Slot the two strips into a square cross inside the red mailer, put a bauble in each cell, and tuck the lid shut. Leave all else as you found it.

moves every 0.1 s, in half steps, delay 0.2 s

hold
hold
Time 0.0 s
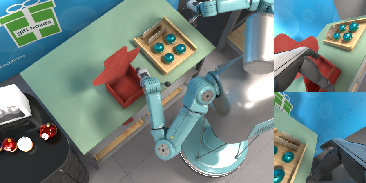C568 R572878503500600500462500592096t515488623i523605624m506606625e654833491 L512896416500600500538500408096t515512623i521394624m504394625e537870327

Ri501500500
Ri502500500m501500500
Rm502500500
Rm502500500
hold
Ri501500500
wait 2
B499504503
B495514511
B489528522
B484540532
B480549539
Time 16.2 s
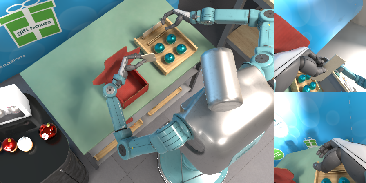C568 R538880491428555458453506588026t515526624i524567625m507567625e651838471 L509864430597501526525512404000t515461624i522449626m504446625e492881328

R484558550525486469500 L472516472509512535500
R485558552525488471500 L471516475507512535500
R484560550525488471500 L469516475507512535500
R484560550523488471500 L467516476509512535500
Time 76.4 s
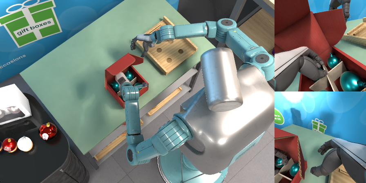C568 R503895459468586460436511576056t515511624i523582625m507583625e608852464 L485915425507597524561515422019t515470624i521437625m504436625e505888323

R495496497502492501500 L515464465t500514500i500488500m500488500
R493494496505488503500 L514450436t500518500i500484500m500484500
R494492493507486502500 L504454412t500514500i500486500m500487500
R495492495507484502500 L486464402i500492500m500492500
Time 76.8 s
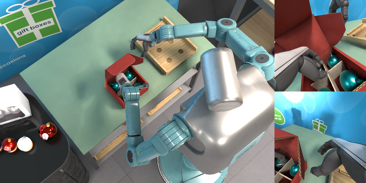C568 R502894459469586460433510574056t515511624i523582625m507583625e607851464 L487910420507597524561515422035t515478624i521429625m504428625e504887317

R492490494507482502500 L472468402t500503500
R492492494507482502500 L453468409
R492490492509482502500 L435470418
R490490494509482502500 L423470427500502500500
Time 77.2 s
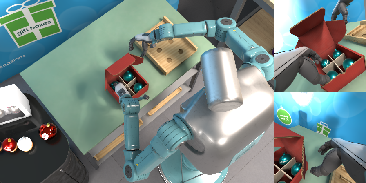C568 R501892457472588461425505565056t515511624i523582625m507583625e606849465 L484902400507597524561515422056t515489624i521418625m504418625e500878297

R490490494507482502500 L418468435499506498500
R492490494507480504500 L425466460499514498500
R492490492507480504500 L441466497499526498500
R492490492509482502500 L455468526499534496500
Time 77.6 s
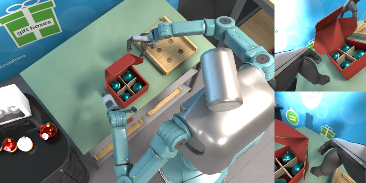C568 R499891456476590463417501555056t515511624i523582625m507583625e605848465 L468896385508597524559515420056t515489624i521418625m504418625e492862283

R490490494509482502500 L463470539499536496500
R490490494507480504500 L467470540501536496500
R492490494507480504500 L469470539501536496500
R492490492507482502500 L467470540501538496500
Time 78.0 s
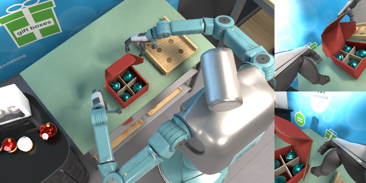C568 R498888455479591465410496543056t515511624i523582625m507583625e603846465 L459889390516597520538513409056t515489624i521418625m504418625e479850290

R492490492507482502500e488486501 L468470542501538496500
R492490492507482502500 L470470543503538495500
R492490494509480504500 L470470543501538498500
R492490492509480504500 L479472553501534498500
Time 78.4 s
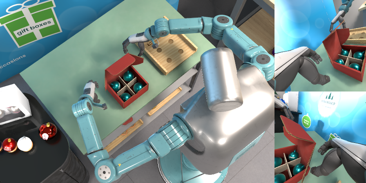C568 R496887453481592467405492531056t515511624i523582625m507583625e601845465 L453884397523596516516513402056t515489624i521418625m504418625e474852301

R492490494507482502500 L492478570501526498500
R492490494507484502500 L511488582500516500500
R492490494507484502500 L528502582
R495492495505486503500 L539516562
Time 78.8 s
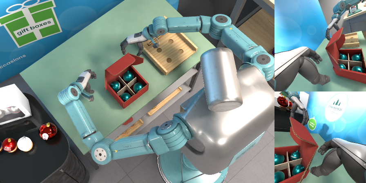C568 R495884452484594470402488516056t515511624i523582625m507583625e598843464 L449878410530595511491514401056t515489624i521418625m504418625e469854327

R495494495504488501500 L547528535
R497496497504492501500 L539528513
L519516503502500499500
R500500500
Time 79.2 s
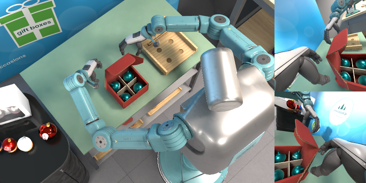C568 R493883451486595472401487505056t515511624i523582625m507583625e596842463 L458882421529595509490513401056t515489624i521418625m504418625e471857332

hold
hold
R500500492 L506500498
R499500488502500501500 L514500498502500501500
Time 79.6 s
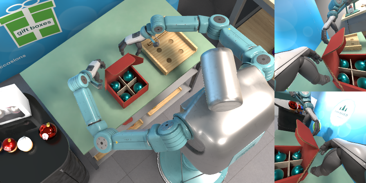C568 R493883451485595473401486505056t515511624i523582625m507583625e596842463 L459883421529595510490514402056t515489624i521418625m504418625e471858332

R498502486 L516500500
R498502486502502501500 L516500500502502501500
R494500479 L521500503
R490500472501500502500 L530502504
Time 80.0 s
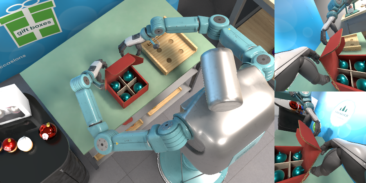C568 R493883448484595474401485505056t515511624i523582625m507583625e596842463 L462883421528595512489515402056t515489624i521418625m504418625e472859330

R488500470 L531502506
R489500476501500502500 L524502506502500501500
R492500484501500504500t502501500 L518500506504500501500t501499500
R498502484502498508500 L516502498508500500500
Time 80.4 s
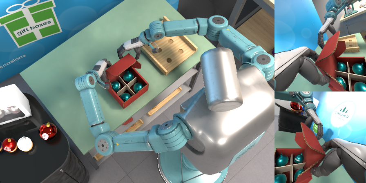C568 R491883443483595475401484505058t514510624i523583625m507583625e595843462 L467883423528595512488516402057t514490624i521418625m504418625e473860329

R509506479504496515500t502502500 L519506487515502500500t502498500
R520510474506496521500t502503500i501499500e540524512 L522510473523504502500t502497500
R527514470507494525500e548530510 L525512469525506502500
R527516470507492525500t502504500 L523516469525508502500t502497500
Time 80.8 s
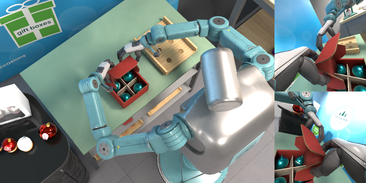C568 R492884439474594477403474502058t514510624i523583625m507583625e599846463 L471884420527594521487526404058t514490624i521418625m504418625e475863322

R525518471507492525500 L521518472526508503500t502497500
R524520473508492523500 L521522472526510503500
R524524473508490523500 L521524472524510504500t502497500
R522526475508488523500 L520526474524510504500
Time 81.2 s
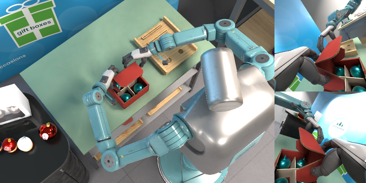C568 R497887433459589480410458495057t515511624i524583625m507583625e608854463 L476887415526589537480542412057t515489624i521418625m504418625e481868311

R520528476510488522500t501504501 L518528475524512504500t501497500
R519530478510488522500 L517530477524512504500
R518532481510488522500 L515532479522512506500
R516530483511488520500t501503500i500498500 L514530482520512507500
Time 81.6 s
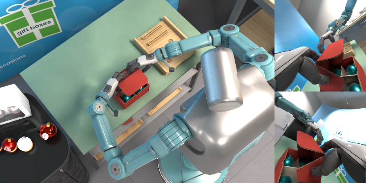C568 R501892428447583482418444485056t516512625i524583625m507583625e615861461 L480893410527583550472556422056t515489624i521418625m504418625e488873305

R517520493507492511500 L504520484514510505500
R517510508501496504500t501502499 L492508486t501497501
R517502516 L482502486
R517502516t500500499 L482500486t500500501
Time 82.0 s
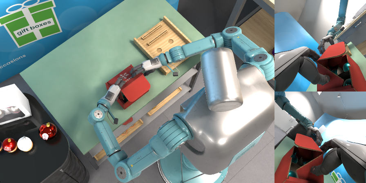C568 R504896427440578483425438477055t516513625i524583626m507583625e618863461 L481896407527578556465562430055t516488624i521418625m504418625e493877304

R513500509t499498500i500498499 L487500491t499502500
R505500503t499497500
Lt499502499
hold
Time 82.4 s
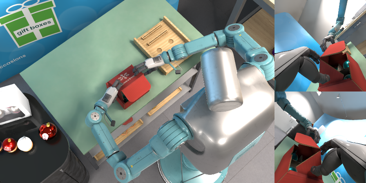C568 R507896429440578482425438477055t516513624i524581625m507583625e621860463 L478896404527578556465562430055t516488625i521418625m504418625e493876303

hold
R503506497i500500501 L496478486
R507510494 L497454472501500502500
R505510495 L522442459503500505500
L554444455508502506500e521478432
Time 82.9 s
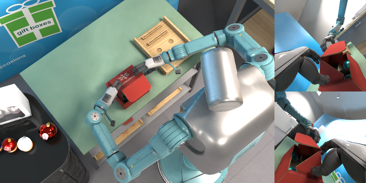C568 R507897429440578482425438477056t516511624i524582625m507583625e621861463 L478895404527578556465562430056t515489624i521418625m504418625e492875302

R499502498 L580456460510502508500e535486431
L593472469510502508500
L600496488510502508500
L600514502511502510500
